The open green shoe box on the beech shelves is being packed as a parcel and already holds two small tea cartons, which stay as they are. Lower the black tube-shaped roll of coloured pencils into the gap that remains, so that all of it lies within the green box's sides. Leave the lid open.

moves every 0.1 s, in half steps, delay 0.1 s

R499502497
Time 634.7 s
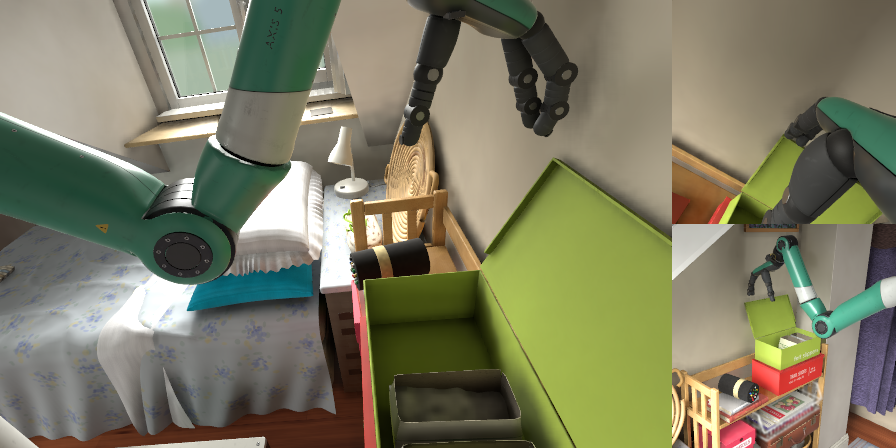C532 R536532346500600500600500502119t521486652i530630654m506630655

Ri499500500m500498500
Ri497500500m500476498
Ri494500500m501446482
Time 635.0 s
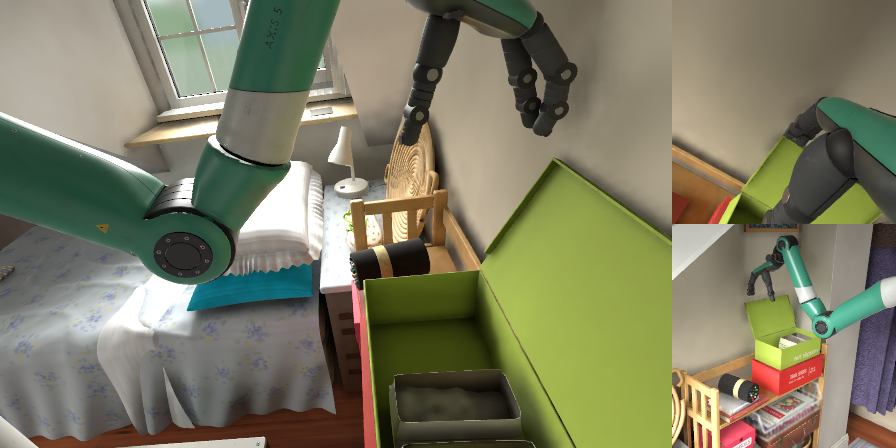C532 R536532346500600500600500502119t521486652i530630654m506630654

Ri493500499m502433454
Rm502450448
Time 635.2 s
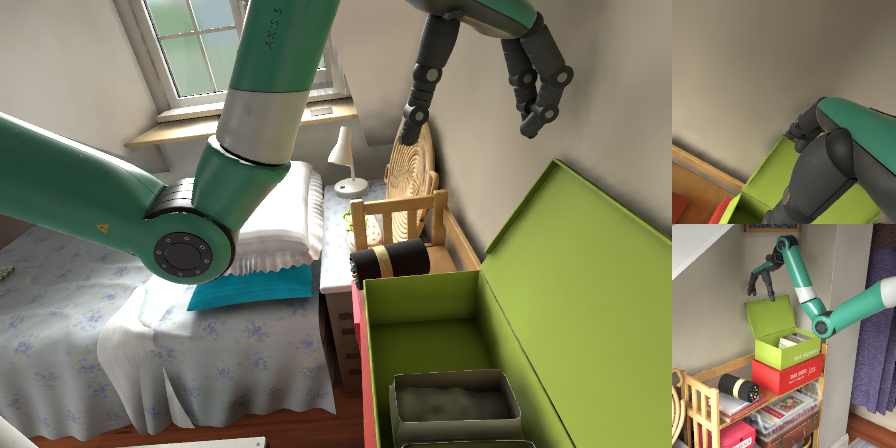C532 R536532346500600500600500502110t521486652i527630653m506604651

Rm502478462
Rm501494484
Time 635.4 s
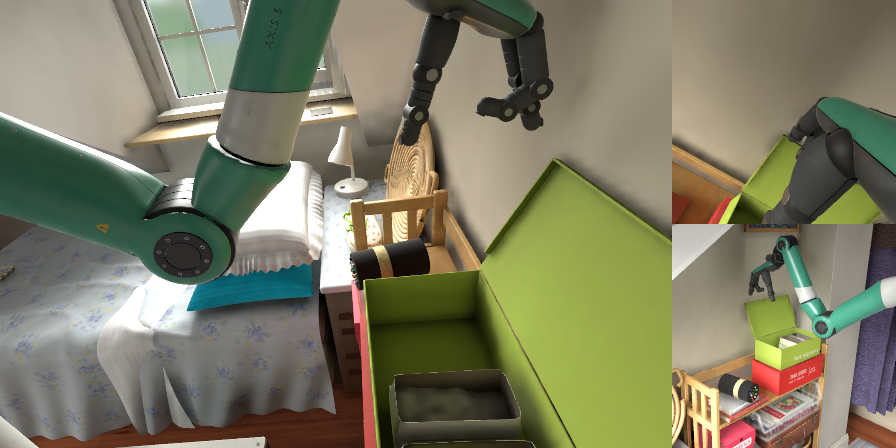C532 R536532346500600500600500502087t521486652i523626654m507560614

Rm501498492
Ri499499500m500499494
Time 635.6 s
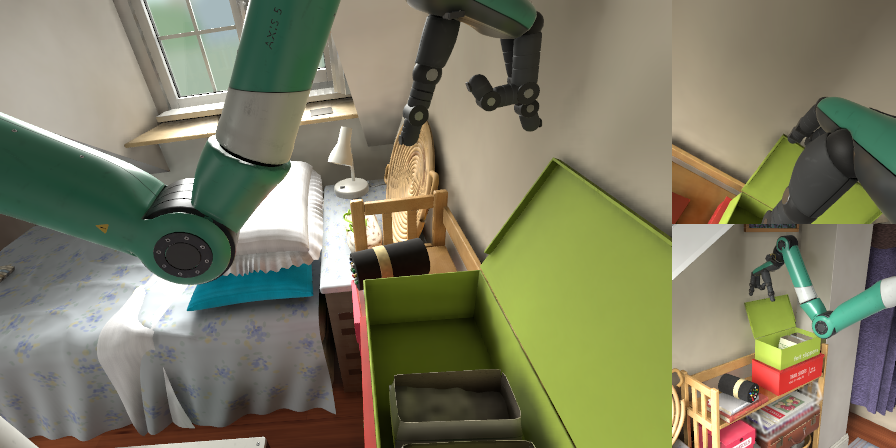C532 R536532346500600500600500502084t521486652i522625654m508555599

R499506502498496499500t500504501i499498500
R495516509497490496500
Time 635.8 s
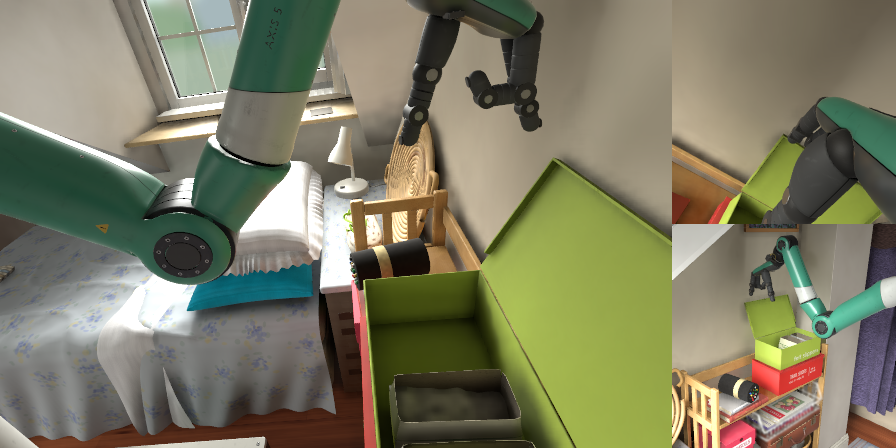C532 R536532346500600500600500502083t521486652i522625654m509554595

R491526518496482494500t500506501
R486534524493476492500t500505502i500501500m500500499
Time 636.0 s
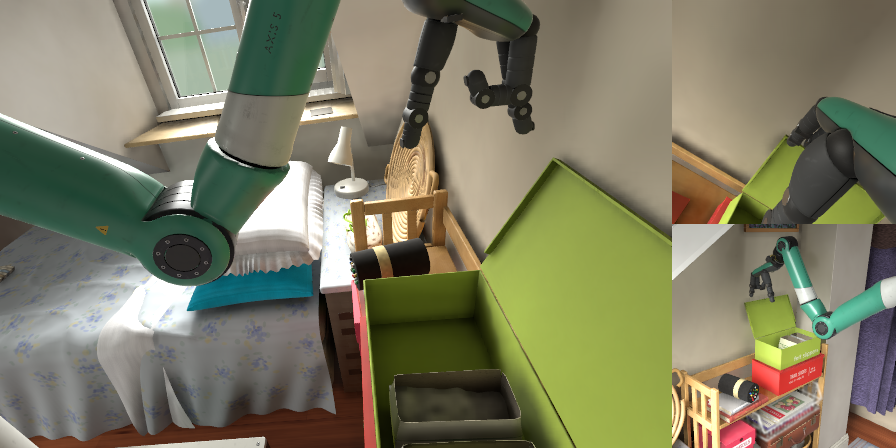C532 R536534347501600499600499505077t521489653i521619656m508554593

R483540529492470489500t500508502i500498501m500500496
R484544532492468489500t500501500i500505499m500501500
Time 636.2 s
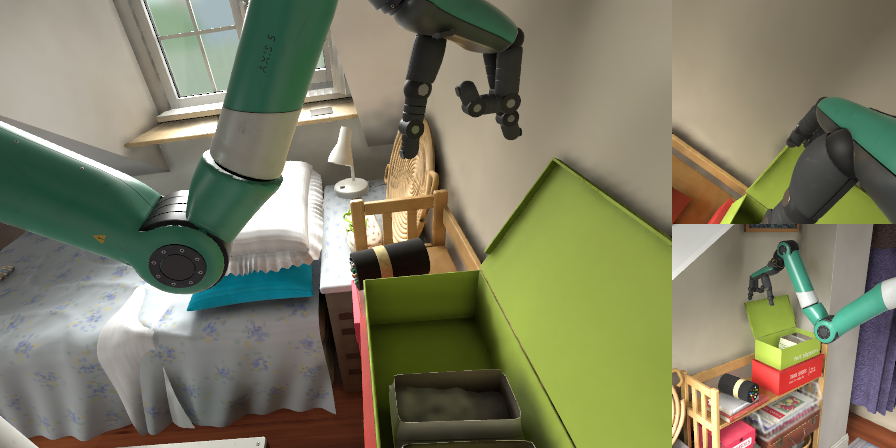C532 R535537350505600496599496514073t522492653i521618656m508554593

R482546531492468489500t500499499m500500501
R481546533492468489500
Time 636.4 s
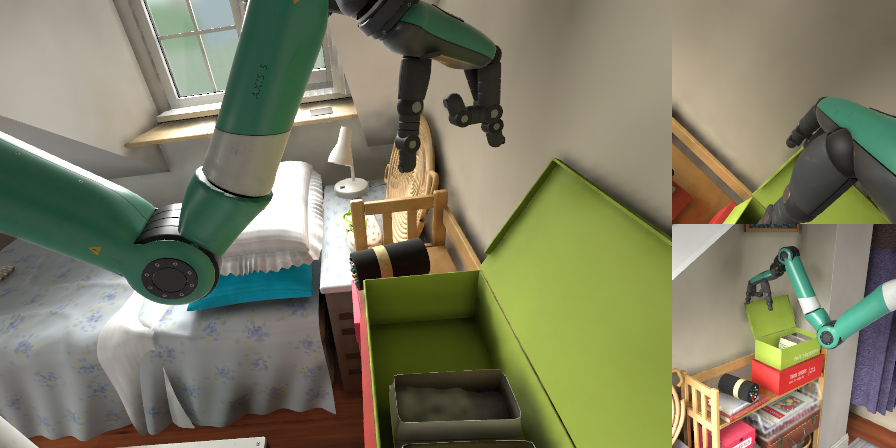C532 R533542354510599494596492527069t522496654i521618656m508554591

R481546533492466489500m500500501
R483546534494466490500
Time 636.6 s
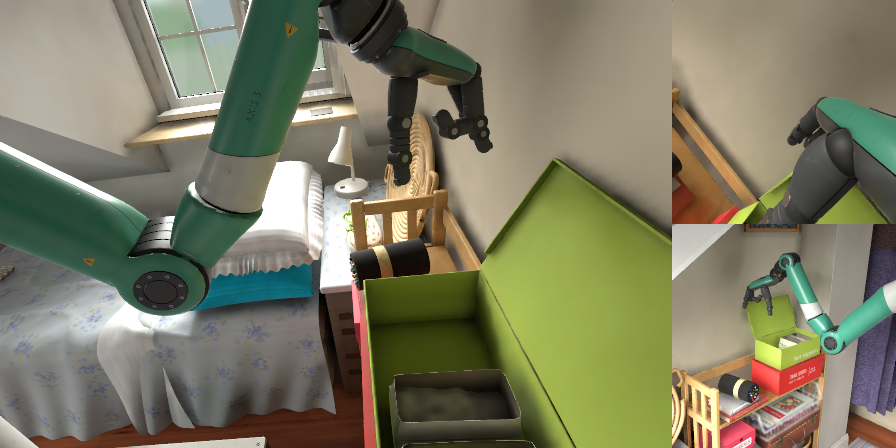C532 R531547358515599492592489539074t522494653i521623655m508554593

R482546531494468490500
R482546531492468489500
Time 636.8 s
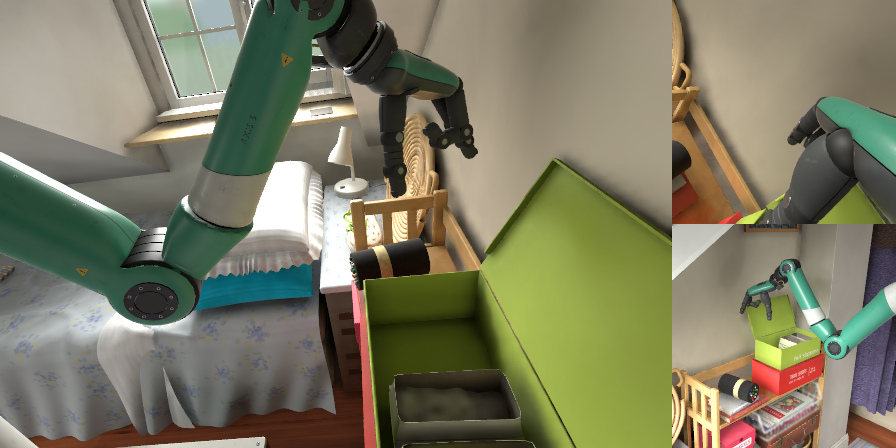C532 R529551362520598491585487551075t522493653i521623655m508554593

R482546531492468489500
R483544529492468489500
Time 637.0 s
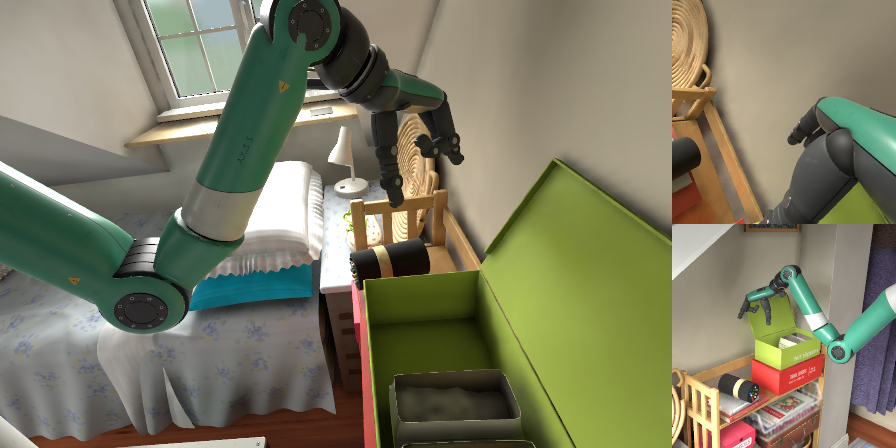C532 R527556365525596491578485561075t522493653i521623655m508554593

R482542527492468489500
R483542525492468489500
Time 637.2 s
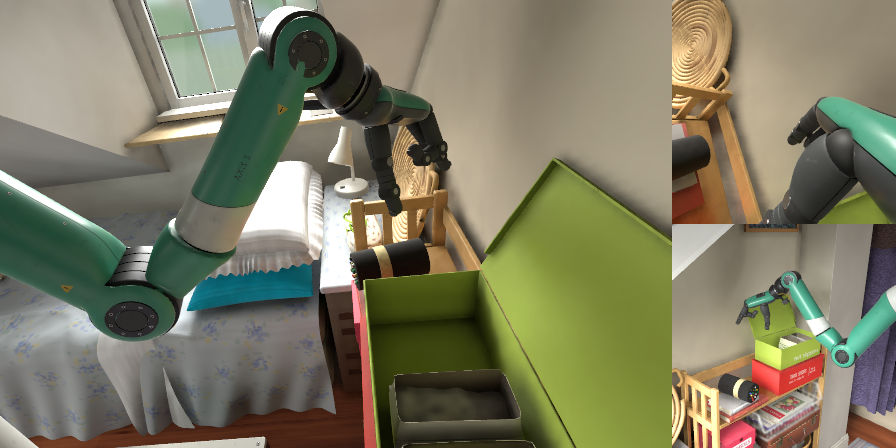C532 R525561369531595491569485571075t522493653i521623655m508554593

R486540524491466491500
R486538524491466491500
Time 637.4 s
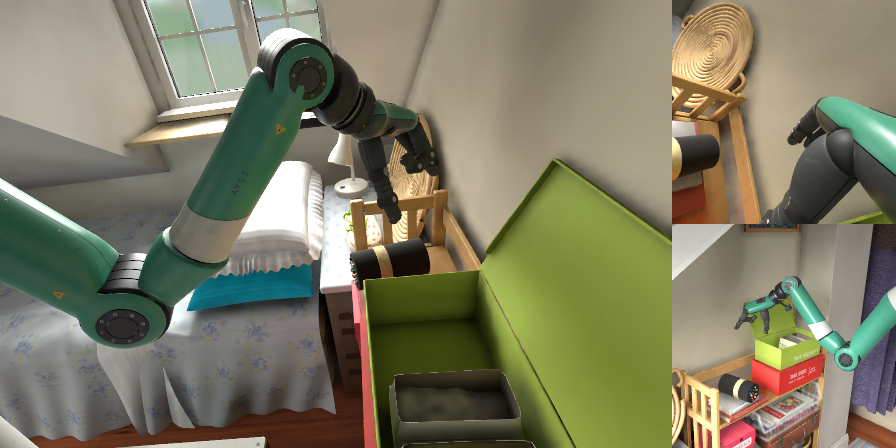C532 R524565372536593492559484579075t522493653i521623655m508554593

R486536522492468489500
R486538520492468489500
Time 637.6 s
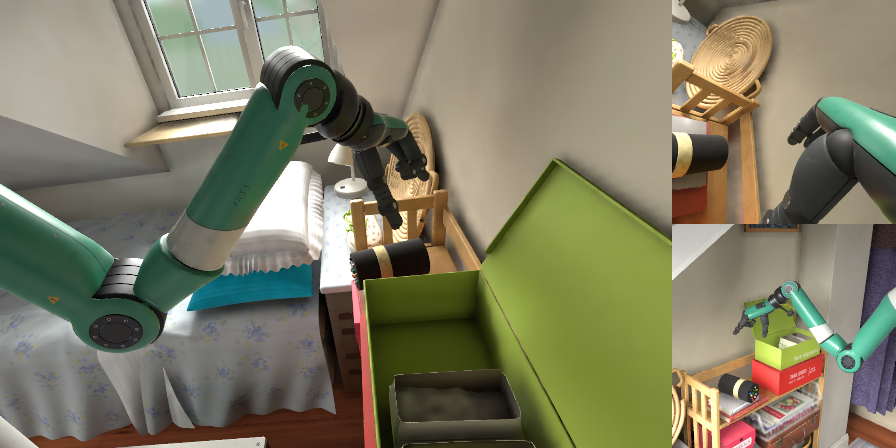C532 R522569375540591493548486587075t522493653i521623655m508554593

R485544526492468489500
R480558535492468489500
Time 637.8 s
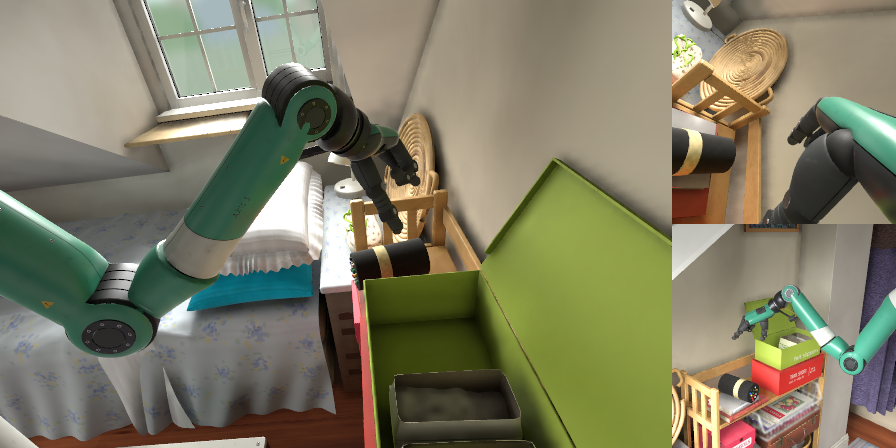C532 R521573378545589495536487592075t522493653i521623655m508554593

R477566540492468489500
R476568542492466489500
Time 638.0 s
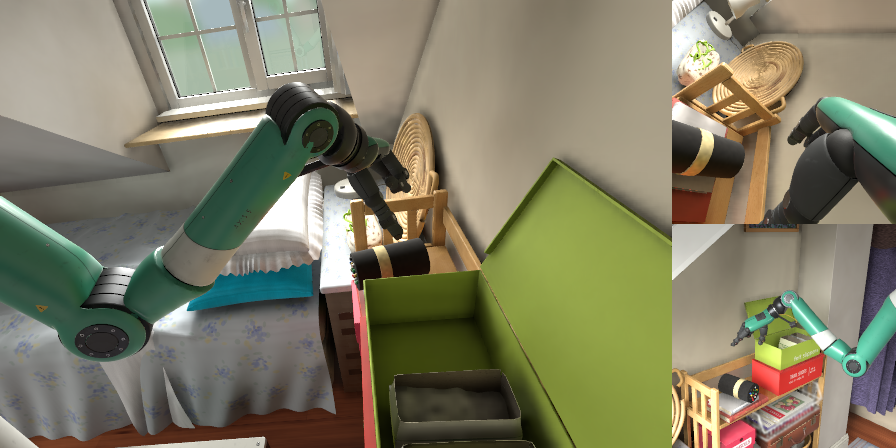C532 R519579382549587498524489596075t522493653i521623655m508554593

R478566538492466489500
R479566537491468491500
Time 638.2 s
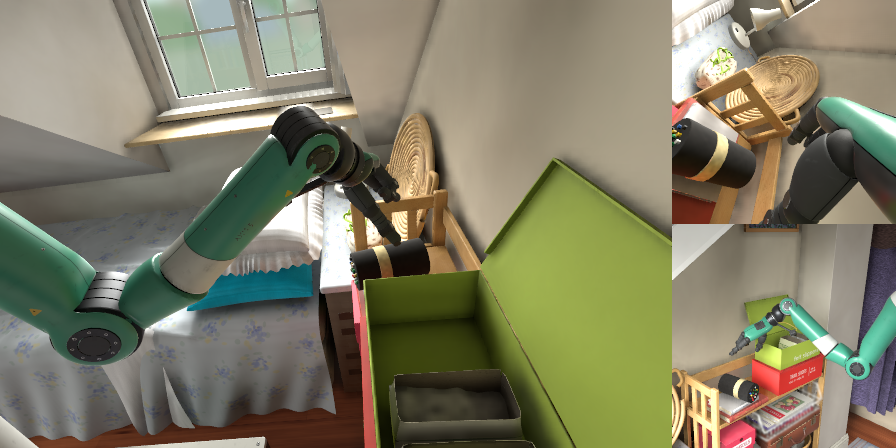C532 R516586387553585502511491599075t522493653i521623655m508554593

R481558533493470492500
R484550528494472490500
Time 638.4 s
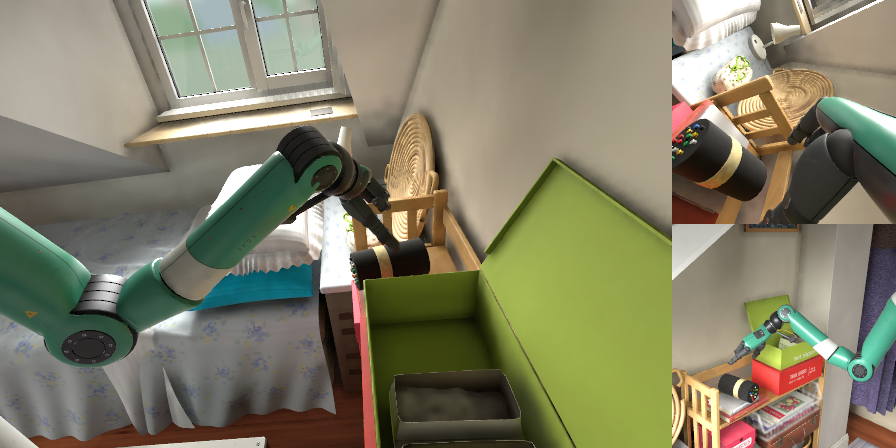C532 R514593391556583505498495600075t522493653i521623655m508554593

R487540520495478493500
R491530513497484496500
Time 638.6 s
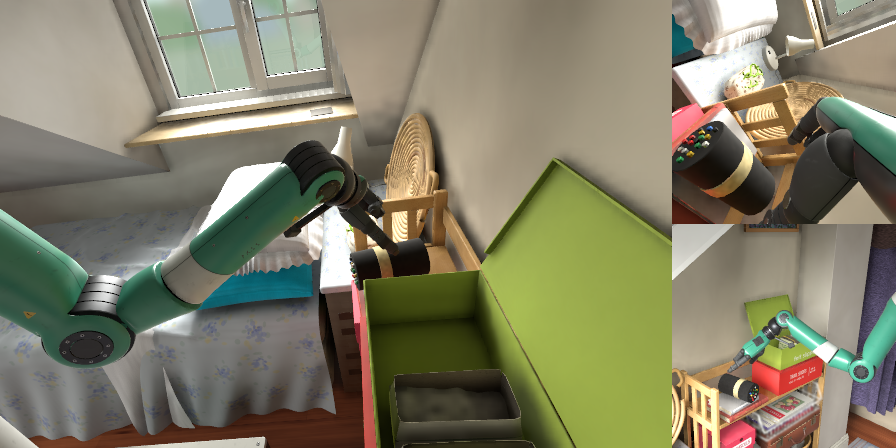C532 R512598395558581509487498599075t522493653i521623655m508554593

R496516507499490497500
hold
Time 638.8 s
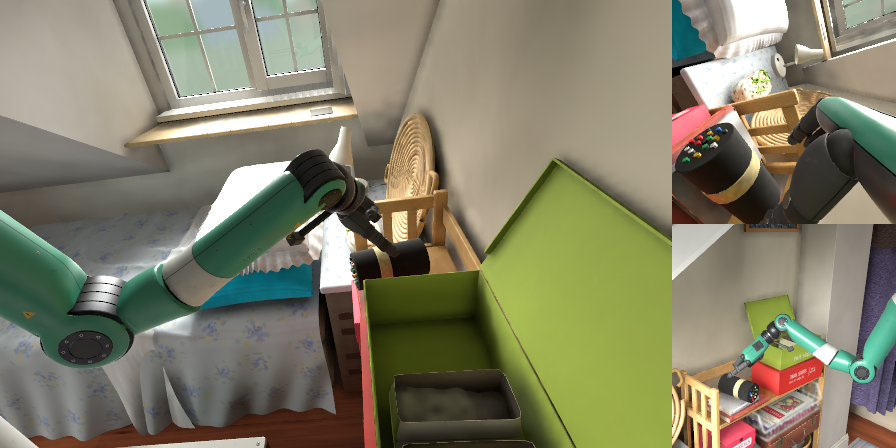C532 R511602397559580512481499598075t522493653i521623655m508554593

hold
R500500496
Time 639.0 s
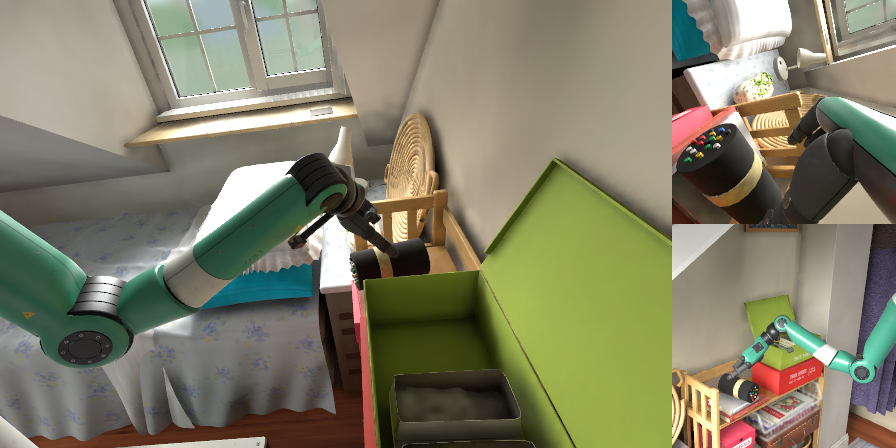C532 R511602398559579513479500598075t522493653i521623655m508554593

hold
hold
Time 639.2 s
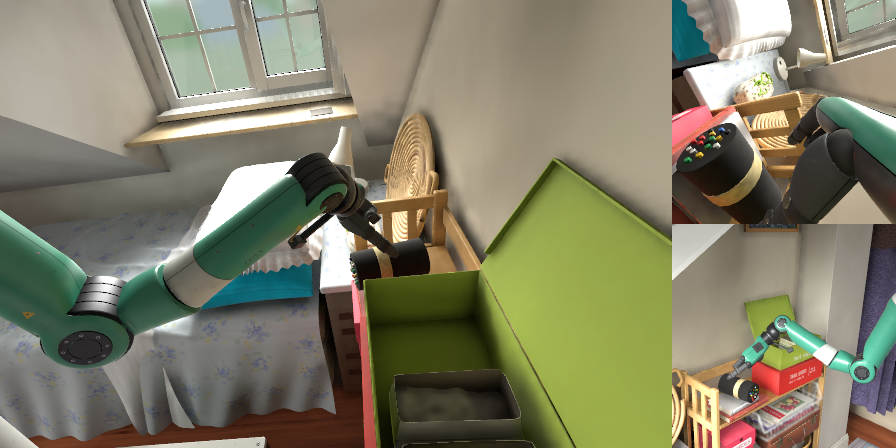C532 R511602397559580513479500598075t522493653i521623655m508554593

R500502496
R501502494
R500502496
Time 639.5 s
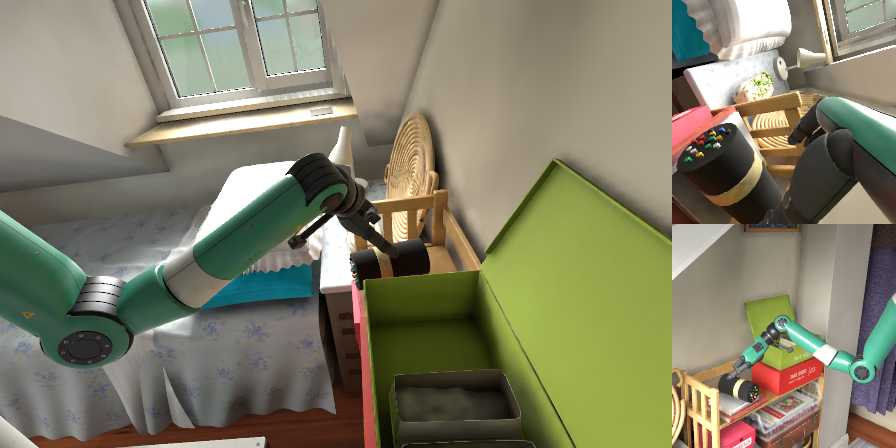C532 R511602397559580513479500598075t522493653i521623655m508554593

hold
hold
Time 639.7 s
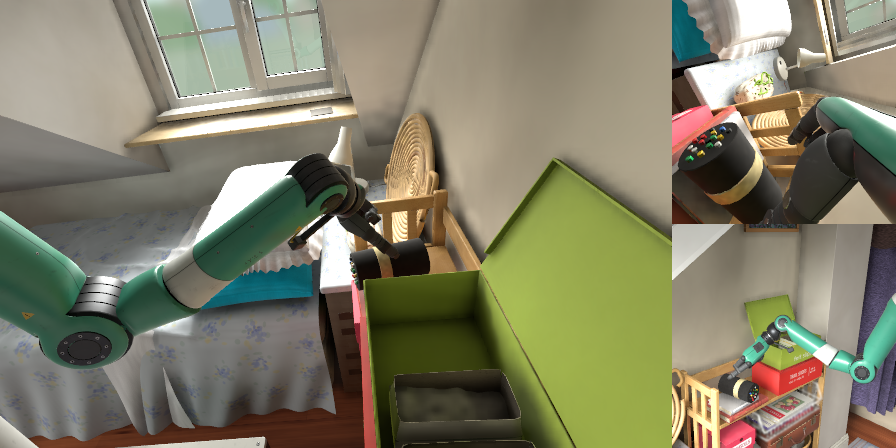C532 R511602397559580513479500598075t522493653i521623655m508554593

R503518499
R505536498
R505546498
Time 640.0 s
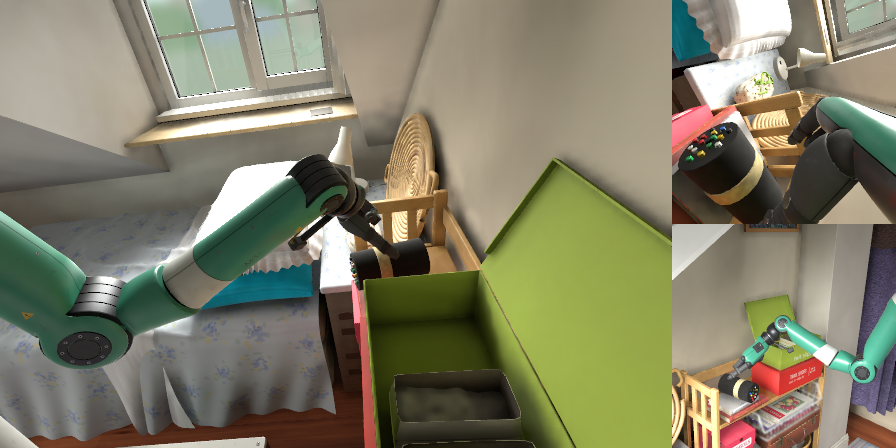C532 R511604397559580513479500598075t522493653i521623655m508554593

R505548498
R505550498
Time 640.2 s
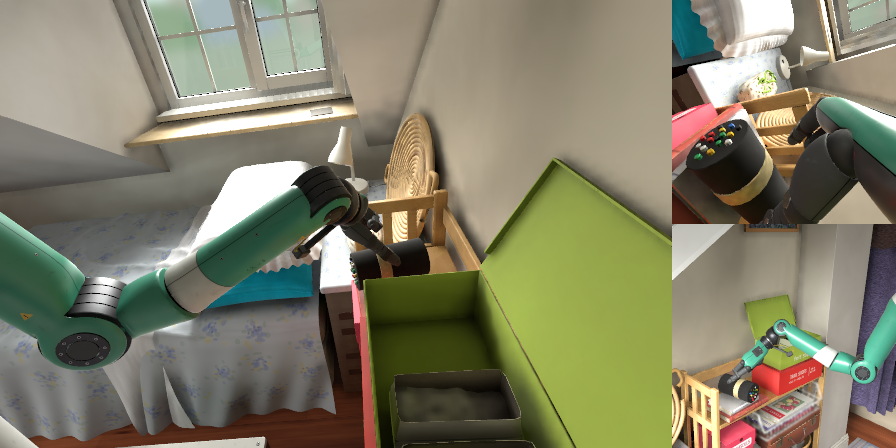C532 R512609397559580513479500598075t522493653i521623655m508554593

R505548498t500504500i500498500
R505540498t500510500i500492500
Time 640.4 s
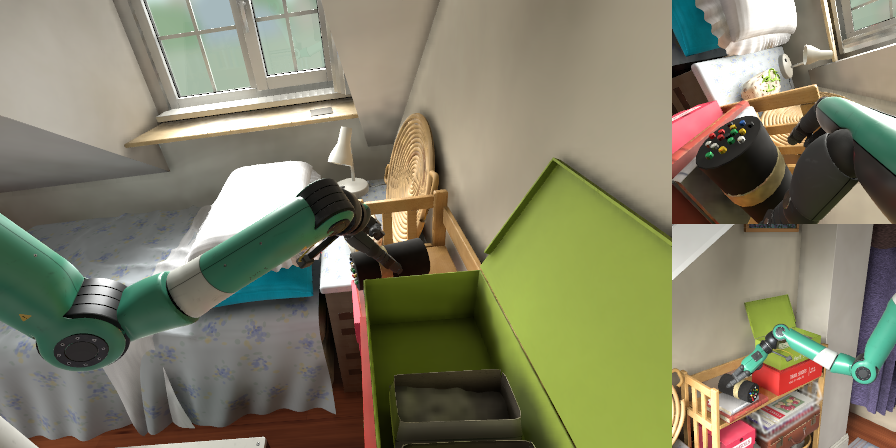C532 R513614397559580513479500598075t522493653i521623655m508554593

R503532499t500513500i500489500
R501518498t500511500i500490499
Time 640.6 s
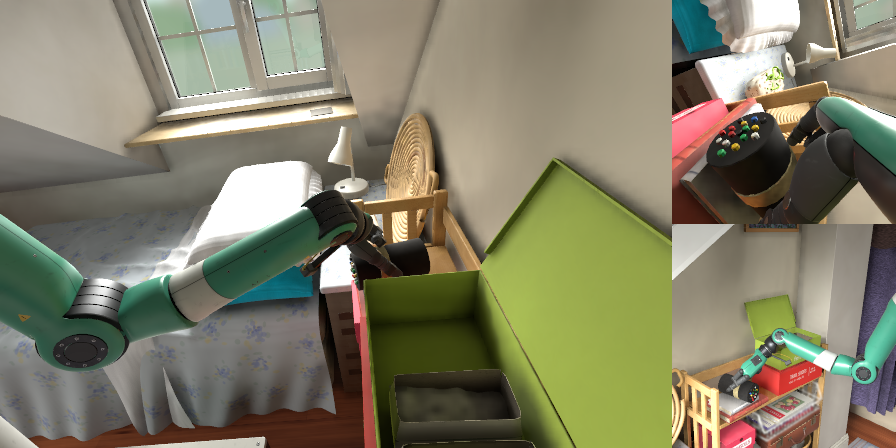C532 R514618397559580513479500598069t522497653i521619655m508554593

Rt500501500i500502500
Rt500508501i500496501m500500498
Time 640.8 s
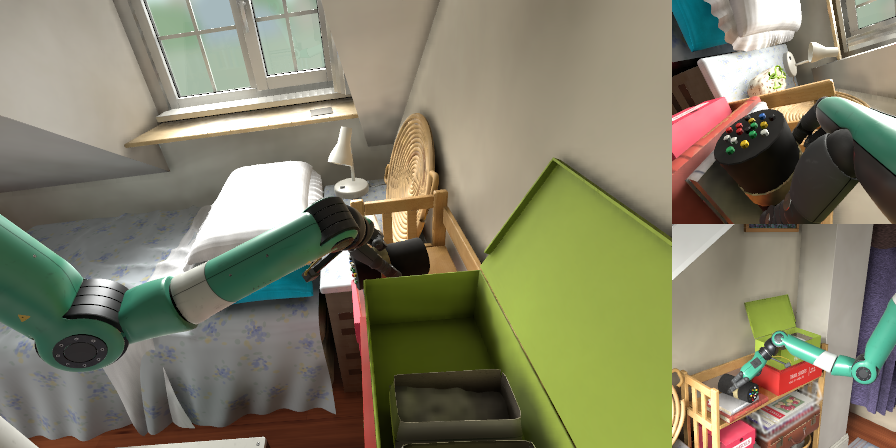C532 R514620397559580513479500598060t522503653i521613655m508554593

Rt500519501i501483502m500499496
Rt501531499i502471500
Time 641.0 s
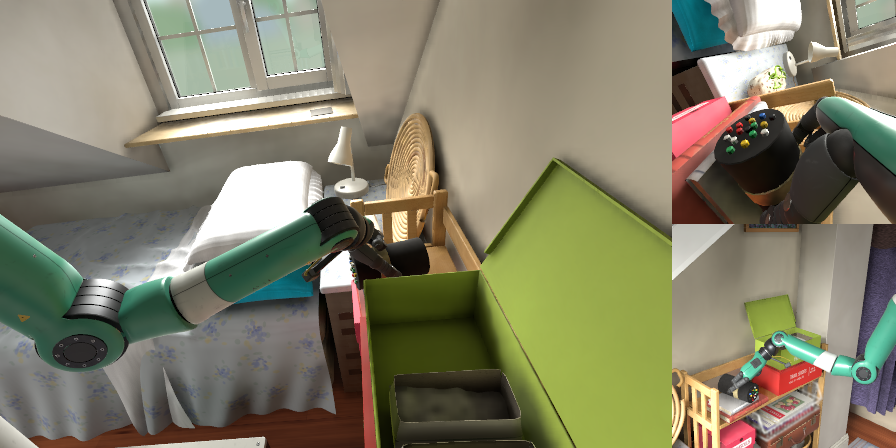C532 R514620397559580513479500598061t521503653i521615655m508554593

Rm500500496
Rt502530498i502471499m500500496
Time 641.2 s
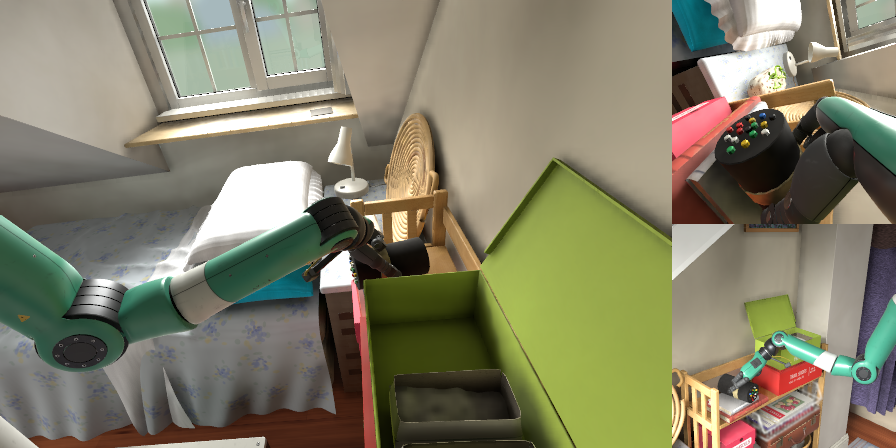C532 R514620397559580513479500598057t521506654i521613655m508554590

Rm500500496
Rm500500496
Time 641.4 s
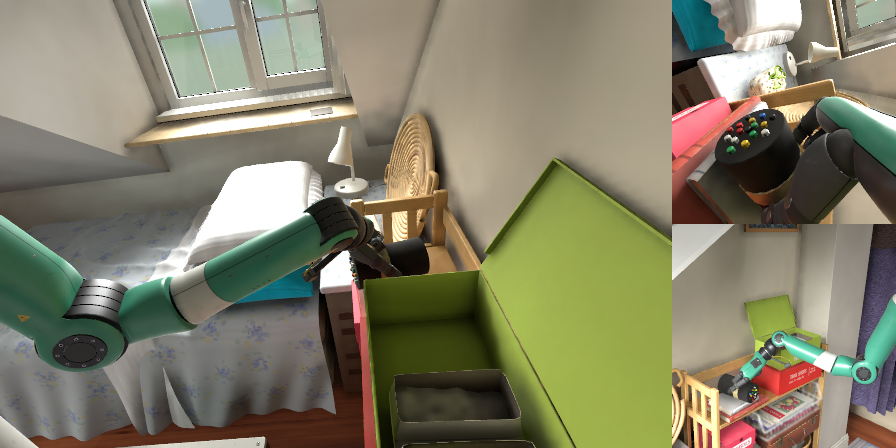C532 R514620397559580513479500598057t521506654i521612655m508554587

R500502500m501500496
hold
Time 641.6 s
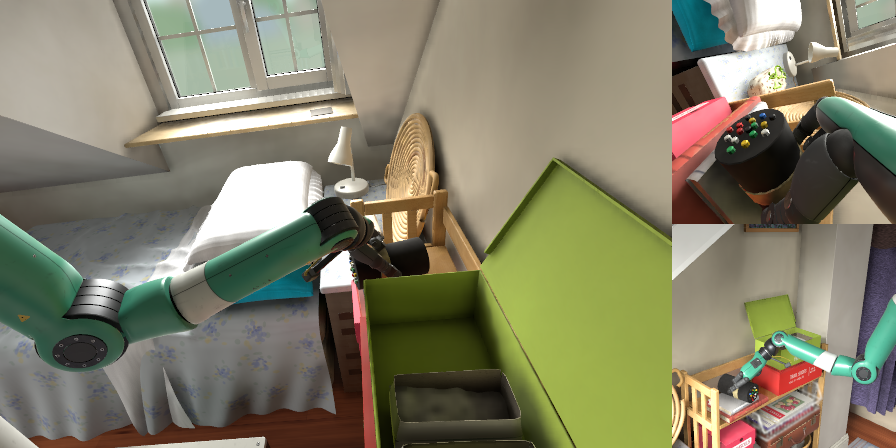C532 R514620397559580513479500598057t521506654i521612655m508554584

Rm500500496
hold
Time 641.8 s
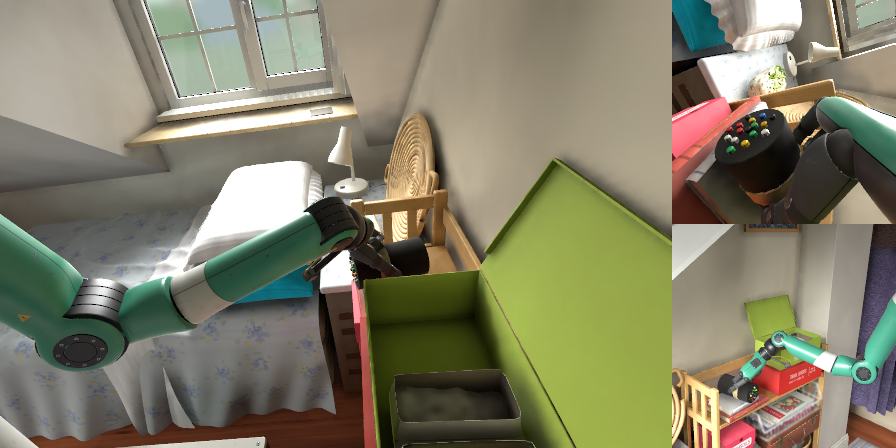C532 R514620398559580512479500598057t521506654i521612655m509554582

hold
R499482497m500502498
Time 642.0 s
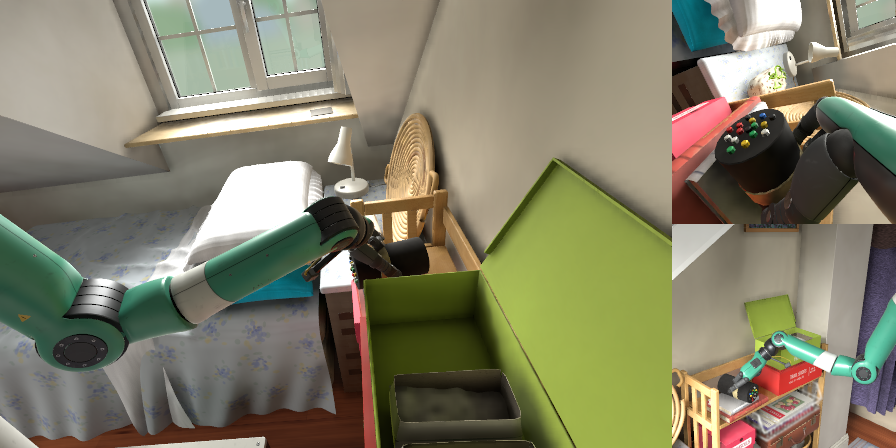C532 R514620398559580512479500598057t521506654i521612655m509554580

R499458497
R494434499500502500500
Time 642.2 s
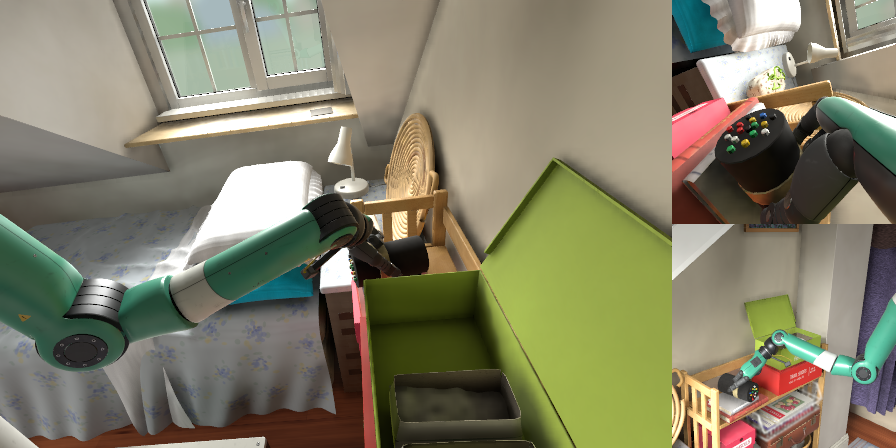C532 R513618398559580513479500598057t522506654i521612655m509555579

R487418498
R480406499500502500500
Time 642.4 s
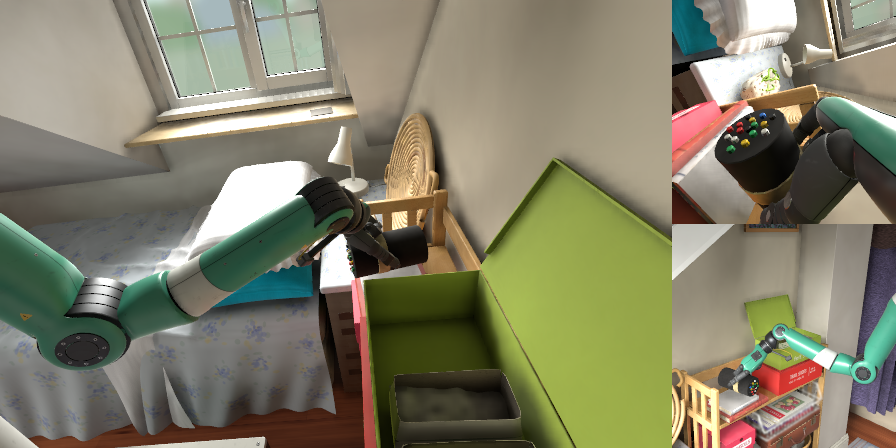C532 R512610398559580512480500598058t522506654i521612655m509556579

R478400500500504500500
R476400499500506500500
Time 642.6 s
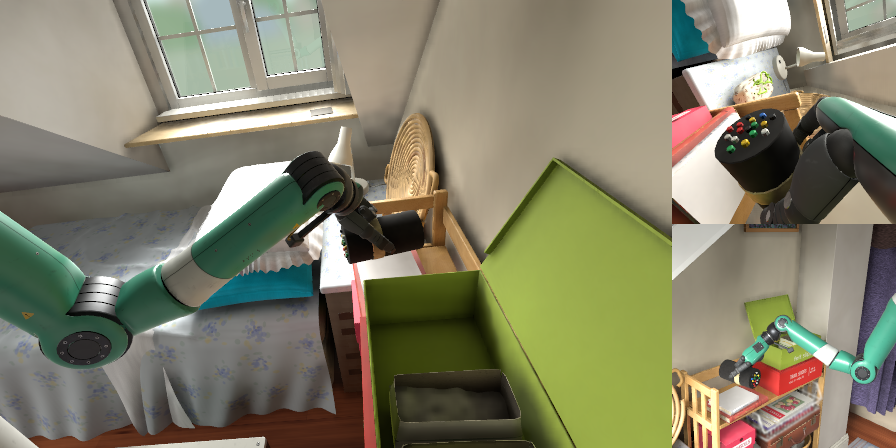C532 R510599398560579511481500598058t522506654i521612655m509556579

R478400495
R481400484499504502500
